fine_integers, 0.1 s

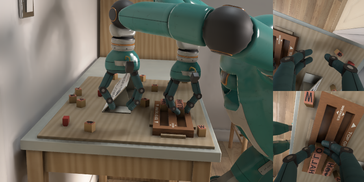R 333 127 48, 3 -3 -100, 98 18 2, 17, tips 0 -17 145, 12 16 146, -12 19 147. L 516 208 88, 0 0 -100, 99 15 0, 31, tips 0 25 146, 12 -24 147, -12 -23 146. Base. Camera 559 1097 382, -9 -96 -28, -100 8 3
33305,12749,4811,19842,23791,-76,1747,0,-1718,14515,1151,1590,14566,-1152,1890,14664,51593,20846,8825,20510,23741,8,3098,0,2464,14573,1151,-2393,14663,-1151,-2294,14631,0,0,0

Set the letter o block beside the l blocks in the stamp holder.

33290,12720,4854,19836,23800,-108,2010,0,-1901,14526,1151,1790,14566,-1151,2076,14672,51595,20845,8835,20508,23741,12,3083,0,2420,14571,1151,-2434,14643,-1152,-2226,14621,-10,7,0
